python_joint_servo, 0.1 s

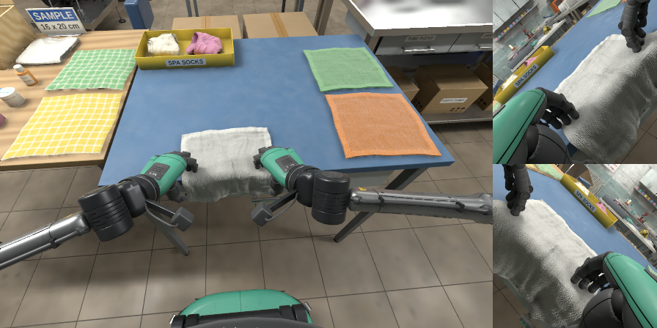R joints 56 59 -86 134 2 -60 74, 409 -91 807, 25 9 -96, 91 33 26, 57, tips 15 10 124, 21 83 125, 4 82 125, -13 84 121, -28 85 109. L joints 28 61 -57 135 4 -53 61, 411 100 807, 25 -10 -96, -90 33 -27, 57, tips 15 -10 124, 21 -83 126, 4 -82 125, -13 -84 121, -28 -85 109. Torso joints 227. Base. Head -5 47. Camera 131 -20 1268, 57 -5 -82, -8 -100 0
right.servo_j([0.978, 1.025, -1.497, 2.342, 0.037, -1.051, 1.292])
right.gripper.move(0.057)
right.move_thumb(0.015, 0.010, 0.124)
right.move_index(0.021, 0.083, 0.125)
right.move_middle(0.004, 0.082, 0.125)
right.move_ring(-0.013, 0.084, 0.121)
right.move_little(-0.028, 0.085, 0.109)
left.servo_j([0.493, 1.067, -1.002, 2.351, 0.067, -0.932, 1.064])
left.gripper.move(0.057)
left.move_thumb(0.015, -0.010, 0.124)
left.move_index(0.021, -0.083, 0.126)
left.move_middle(0.004, -0.082, 0.125)
left.move_ring(-0.013, -0.084, 0.121)
left.move_little(-0.028, -0.085, 0.109)
torso.move(0.227)
base.move(0.000, 0.000, 0.000)
head.move(-0.080, 0.820)

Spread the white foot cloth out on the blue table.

right.servo_j([0.978, 1.024, -1.499, 2.338, 0.047, -1.049, 1.289])
right.gripper.move(0.054)
right.move_index(0.022, 0.082, 0.125)
right.move_middle(0.004, 0.079, 0.126)
left.servo_j([0.494, 1.065, -1.004, 2.346, 0.075, -0.933, 1.061])
left.gripper.move(0.056)
left.move_middle(0.004, -0.080, 0.126)
left.move_little(-0.027, -0.086, 0.110)
